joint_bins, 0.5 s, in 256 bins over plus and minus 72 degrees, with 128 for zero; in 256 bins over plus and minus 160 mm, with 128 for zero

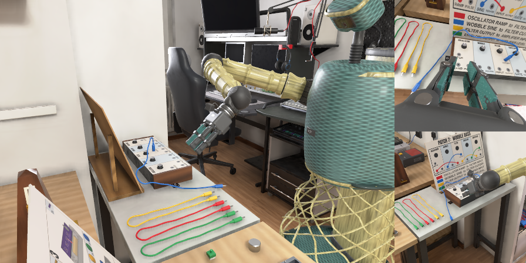R joints 107 25 80 121 52 75 96, 708 114 117, 72 19 -66, 20 -98 -7, 26. Torso joints 467. Base. Camera 846 1029 471, -15 -94 -31, -99 16 -1

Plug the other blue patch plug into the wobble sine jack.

129 110 136 106 170 137 120 60 128 128 128 128
